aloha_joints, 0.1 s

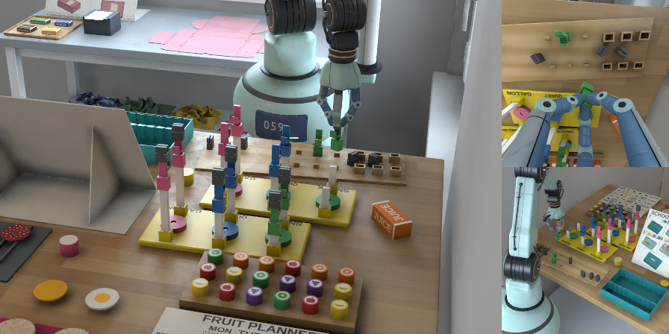R joints -25 15 112 -4 46 -35, 387 185 148, 0 0 -100, 46 89 0, 6, tips 0 -11 145, 10 5 145, -9 5 145. Torso joints 291. Base. Camera 1990 338 862, -87 -19 -46, -22 98 1
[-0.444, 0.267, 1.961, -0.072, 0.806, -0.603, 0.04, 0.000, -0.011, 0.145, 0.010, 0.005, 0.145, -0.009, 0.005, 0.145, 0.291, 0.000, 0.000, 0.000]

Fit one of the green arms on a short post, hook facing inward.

[-0.425, 0.294, 1.883, -0.066, 0.856, -0.269, 0.00, 0.000, -0.003, 0.141, -0.002, -0.001, 0.139, 0.003, -0.001, 0.138, 0.291, 0.000, 0.000, 0.000]
